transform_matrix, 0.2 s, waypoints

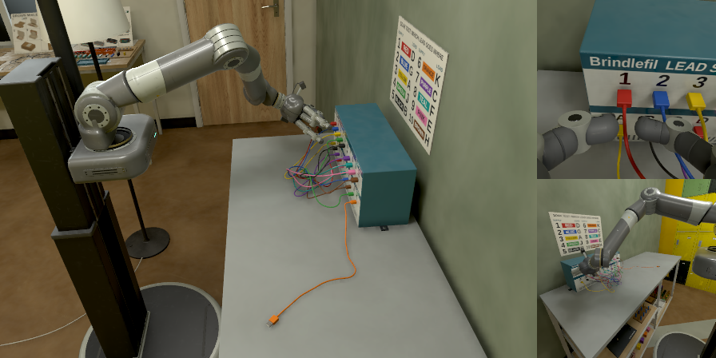R 750 315 170, 88 -7 -48, -6 -100 3, 13, tips 0 -19 158, 30 124 157, 0 18 160, -30 124 157. Base. Camera 477 -1132 893, 3 83 -55, 100 -7 -5
matrix: 0.478 -0.064 0.876 0.750 -0.001 -0.997 -0.072 0.315 0.878 0.034 -0.477 0.170; gripper: 0.013; thumb: 0.000 -0.019 0.158; index: 0.030 0.124 0.157; middle: 0.000 0.018 0.160; ring: -0.030 0.124 0.157
base: 0.000 0.000 0.000

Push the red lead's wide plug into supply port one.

matrix: 0.593 -0.081 0.801 0.727 -0.021 -0.996 -0.086 0.314 0.805 0.034 -0.593 0.196; index: 0.030 0.125 0.157; middle: 0.000 0.017 0.160
